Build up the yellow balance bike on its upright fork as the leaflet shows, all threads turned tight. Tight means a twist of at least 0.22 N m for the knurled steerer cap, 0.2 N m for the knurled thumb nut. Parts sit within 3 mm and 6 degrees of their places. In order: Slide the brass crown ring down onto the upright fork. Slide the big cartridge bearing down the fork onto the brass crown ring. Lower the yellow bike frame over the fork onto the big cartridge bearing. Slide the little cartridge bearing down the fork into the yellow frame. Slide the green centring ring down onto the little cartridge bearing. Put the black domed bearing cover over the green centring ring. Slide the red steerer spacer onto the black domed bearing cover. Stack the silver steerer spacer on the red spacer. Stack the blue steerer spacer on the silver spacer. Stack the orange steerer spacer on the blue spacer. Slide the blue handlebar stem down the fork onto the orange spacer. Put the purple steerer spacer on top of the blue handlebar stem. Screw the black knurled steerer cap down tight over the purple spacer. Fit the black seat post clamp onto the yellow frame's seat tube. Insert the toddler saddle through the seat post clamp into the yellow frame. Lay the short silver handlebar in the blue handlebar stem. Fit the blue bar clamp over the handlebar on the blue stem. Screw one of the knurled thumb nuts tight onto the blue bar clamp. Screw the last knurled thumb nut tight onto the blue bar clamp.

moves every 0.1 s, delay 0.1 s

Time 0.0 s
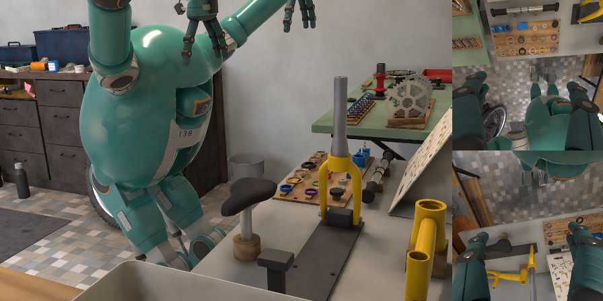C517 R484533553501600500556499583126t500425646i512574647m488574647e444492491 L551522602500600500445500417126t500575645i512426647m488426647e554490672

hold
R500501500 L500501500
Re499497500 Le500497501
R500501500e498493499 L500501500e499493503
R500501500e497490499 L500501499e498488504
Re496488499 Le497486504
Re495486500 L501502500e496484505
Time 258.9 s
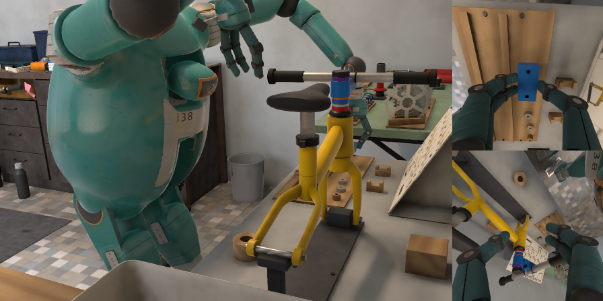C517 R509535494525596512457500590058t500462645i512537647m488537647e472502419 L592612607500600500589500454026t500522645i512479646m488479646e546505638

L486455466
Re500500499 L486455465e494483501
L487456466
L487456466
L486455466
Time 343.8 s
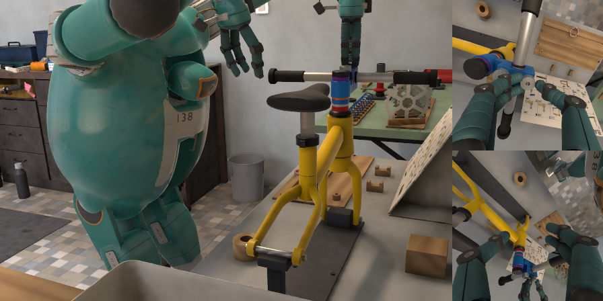C517 R509535493525596512457500590058t500462645i512537647m488537647e472502419 L569538524500600500525500597019t500521645i512485647m488485647e555480598

Lt500489497i500506498m500504498
Lt500487495i500508497m500506497
L500500501t500490497
Li500508497
Lm500507498
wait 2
L501500500500513500500
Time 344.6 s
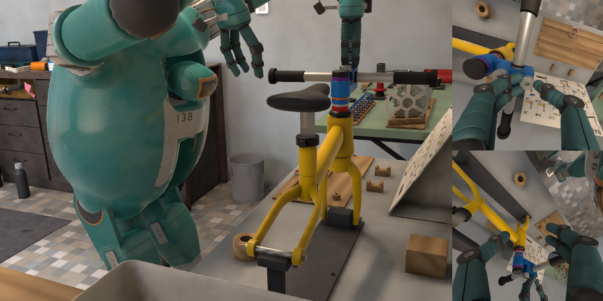C517 R509535493525596512457500590058t500462645i512537647m488537647e472502419 L569539524500600500525500597016t500518645i512485646m488485646e555480598

L501500500500528500500
L501500500500542500500e502504500
L501500500499552500500
L501500500499556500500t500490496i500509497
L501500500499557500500t500491497
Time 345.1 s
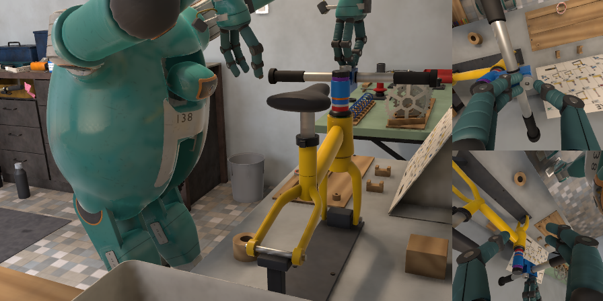C517 R509535493525596512457500590058t500462645i512537647m488537647e472502419 L569539524499600500574500567016t500518645i512484646m488485646e556482598

L501500499500556499500m500507497e502505499
L501500499500557499500t500490496i500511496m500509496
L501500499500557500500t500488495i500512496m500510496
L501501499500557500500
L501500499499556500500i500513495
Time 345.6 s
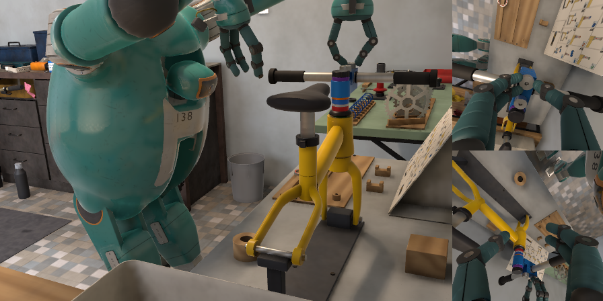C517 R509535494525596512457500590058t500462645i512537647m488537647e471502419 L569539524499600500594501466015t500517645i512484647m488485646e558486597

L500500499499556500500e502505500
L500500499499557499500
L500500499499558499500
L500500499500557500500
L500500499500556500500e502505498
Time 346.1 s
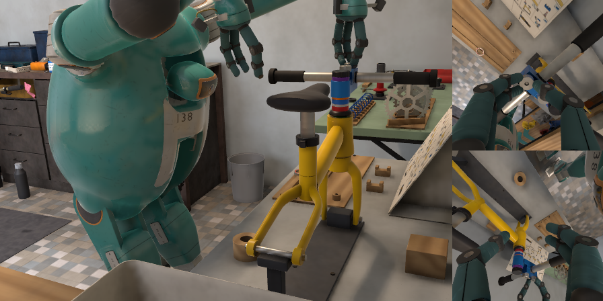C517 R509535494525596512457500590058t500462645i512537647m488537647e472502419 L569539524500600500526500404015t500517645i512484646m488485646e559490597

L500500499499557500500
L499500500499558500500
L499500500500557500500t500490496i500512496
L499500500500557499500t500491497i500511497m500508497e501504500
L499500500499557500500t500493498i500510497m500507498
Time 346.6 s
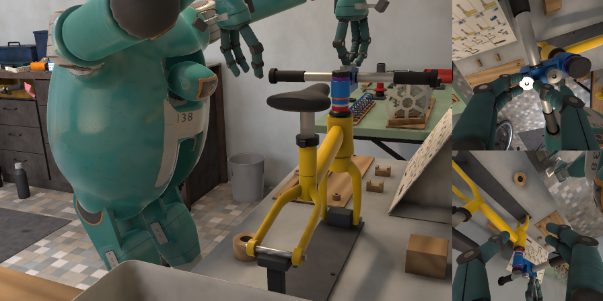C517 R509535494525596512457500590058t500462645i512537647m488537647e472502419 L569539524499600500421500439015t500517645i512484646m488486646e560494597

L499500500499553500500t500491497m500508497
L500501499500533500500t500490496i500513495
Lt500493497i500512495m500504498
L499503498500502500500t500497499i500510496m500501499
hold
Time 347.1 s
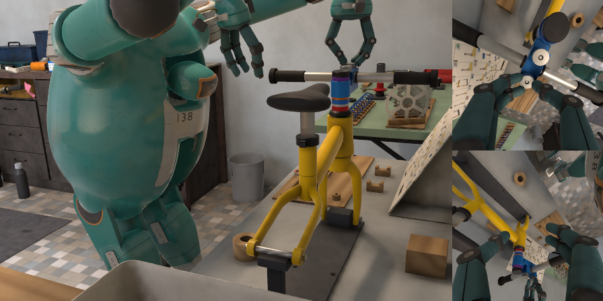C517 R509535494525596512457500590058t500462645i512537647m488537647e472502419 L569538525500600500400500506012t500515644i512484647m488488645e561496597

L500500500500500500500m500501500
hold
Lt500498500i500507498m500500501
Li500505499
L500500500
Lt500497499i500506499m500501500
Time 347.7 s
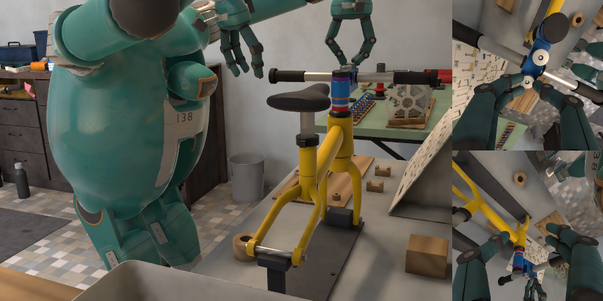C517 R509535494525596512457500590058t500462645i512537647m488537647e472502419 L569538525500600500400500506013t500516645i512486646m488488646e561496597

Lt500496499i500506498
hold
L500500500
Lm500502499
Li500506498
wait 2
L499501500t500498500i500503499m500501500
L499503499t500499500i500501500m500501500
L499504499t500501500i500499500m500499500
L499504499t500503500i500497500m500497500
Lt500505500i500496500m500496500
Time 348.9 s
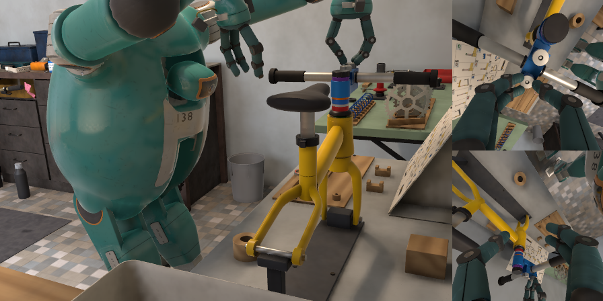C517 R509535494525596512457500590058t500462645i512537647m488537647e472502419 L569538524500600500400500506012t500516645i512486646m488488646e561496597

Lt500506500i500494500m500493500
Lt500506500i500493500m500491501
Lt500502500i500494500m500490502
Li500497500m500493501
Li500500501m500498500
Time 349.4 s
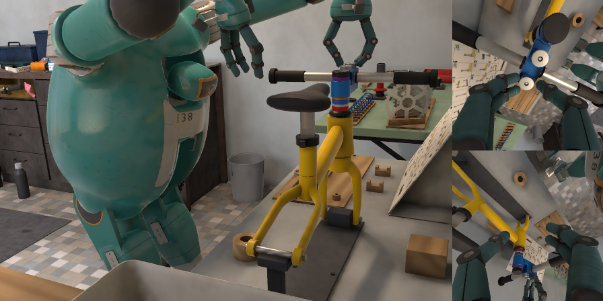C517 R509535493525596512457500590058t500462645i512537647m488537647e472502419 L569539524500600500400500506027t500523645i512479646m488479646e561496597

Li500501500m500501500
Li500501500
Lt500496500i500505500m500504500
Lm500504500
Lt500496500i500505500m500504500
Lt500496500i500505500m500504500
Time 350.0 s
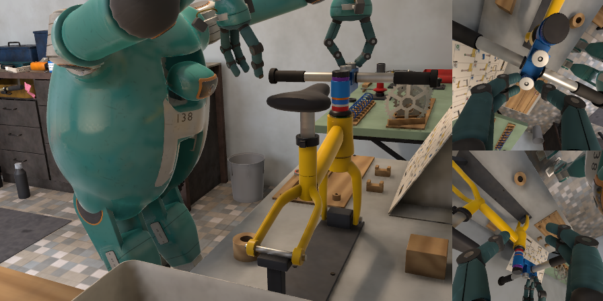C517 R509535494525596512457500590058t500462645i512537647m488537647e472502419 L569539524500600500400500506021t500519645i512482647m488481646e561496597

Lt500498500i500505500m500504500
Lt500501500i500500499m500504500
Lt500495498i500505498m500503499
L500501500t500481492i500515494m500513495
Lt500473487i500521491m500518492
Lm500518492
Lt500475487i500521491m500519492
Li500522490m500520491
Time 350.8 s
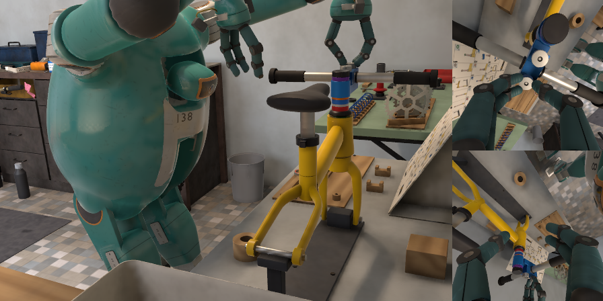C517 R509535494525596512457500590058t500462645i512537647m488537647e472502419 L569539524500600500400500506013t500515644i512485646m488484646e561496597

Lt500481491i500519492m500517493
Li500516493m500514494
Lt500484492i500517493m500515494
Lt500483492
Lt500483491i500518492m500516493
hold
Lt500481490i500519491m500517492
hold
Lt500480489i500520491m500519492
L500503501500507500500t500479488i500521490m500519491
L500503501500520500500
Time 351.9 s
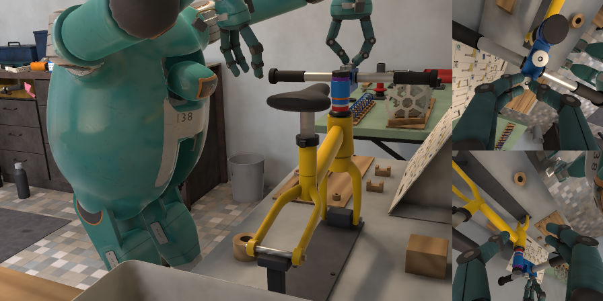C517 R509535494525596512457500590058t500462645i512537647m488537647e472502419 L569538524500600500400500507006t500510642i512487646m488487645e561496597

L500503501500529500500t500478487i500522489m500520490
L500503501500532500500
L500503501500527500500t500476486i500523489m500521490
L500503501501515500500
Lt500475485i500524488m500522489
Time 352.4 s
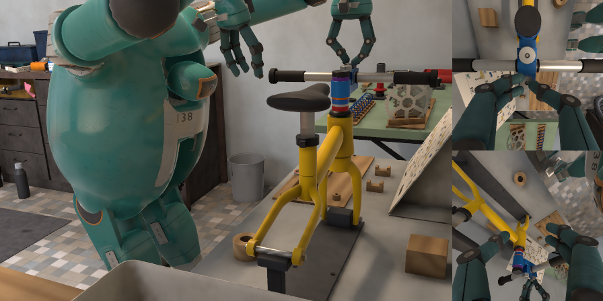C517 R509535494525596512457500590058t500462645i512537647m488537647e472502419 L569538524500600500414500550006t500510642i512487646m488487646e561498597

hold
Lt500474484i500526487m500523488
L500500500500500500500
hold
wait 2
R491499498t500494500i500506500m500506500 Li500525487
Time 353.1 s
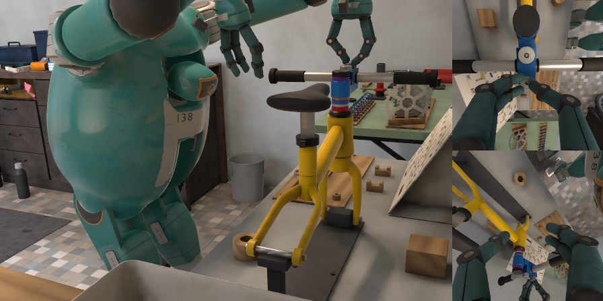C517 R509535494525596512457500590058t500462645i512537647m488537647e472502419 L569538524500600500414500551006t500510643i512487646m488487646e561498596

R483498495t500486500i500513500m500513500 Lt500485492i500515493m500513494
R478497494t500487500 Lt500503500i500499499m500498499
R477497494 Lt500514503i500490501m500490501
R477497494 Lt500516503i500488501m500488501
R477497494 Lt500517503i500488501
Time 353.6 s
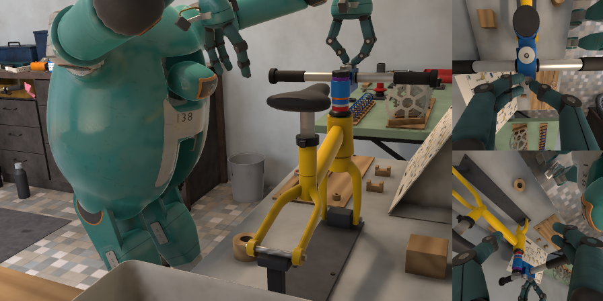C517 R500533492526596512457501590083t500449646i512549647m488549647e466500416 L569538524500600500414500551010t500512643i512486645m488485645e561498596

R479497494m500501500 Lt500507501i500495500m500495500
R482498495 L500499500t500501500i500499500m500499500
R490499497 L500492501500501500500t500498500
R497500499 L499484503500502500500t500504500i500495500m500495500e497488500
R500500500 L494479510t500513500i500486500m500486500e492478510
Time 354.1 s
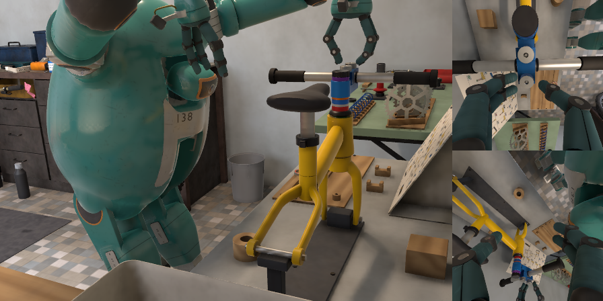C517 R490532489526596512457501590084t500448645i512550647m488550647e459498412 L569536524500600500414500552033t500526645i512476646m488476646e561497596

L487477518t500520500i500479500m500479500e490478518
L481479524e490485523
L479483528i500490500m500490500e490490525
L480483529
L481483528
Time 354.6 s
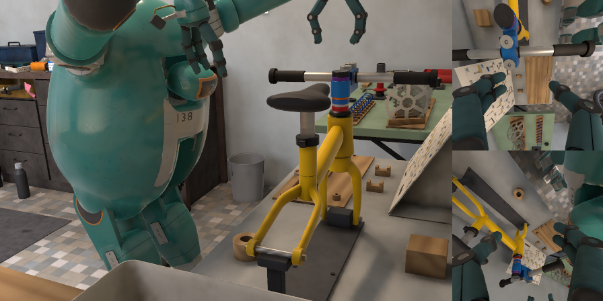C517 R490532489525596512457500590085t500448645i512550647m488550647e459498412 L562525535500600500415500553072t500545646i512456647m488456646e557488606

L484487523
L488491516
L494495508
L498498502
hold
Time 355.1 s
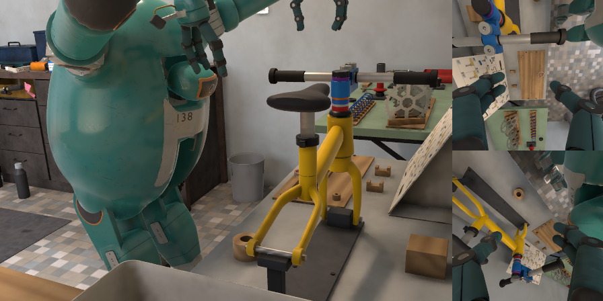C517 R490532489525596512457500590085t500448645i512550647m488550647e459498412 L555519546500600500415500553074t500546645i512455647m488455646e552486616

hold
hold
hold
hold
hold
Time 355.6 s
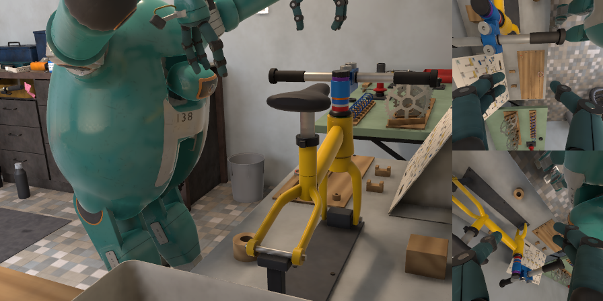C517 R490532489525596512457500590085t500448645i512550647m488550647e459498412 L555519546500600500415500553074t500546645i512455647m488455646e553486616

hold
hold
hold
hold
hold
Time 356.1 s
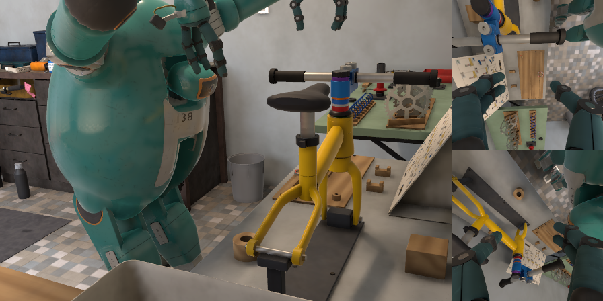C517 R490532489525596512457500590085t500448645i512550647m488550647e459498412 L555519546500600500415500553074t500546645i512455647m488455646e553486616

done
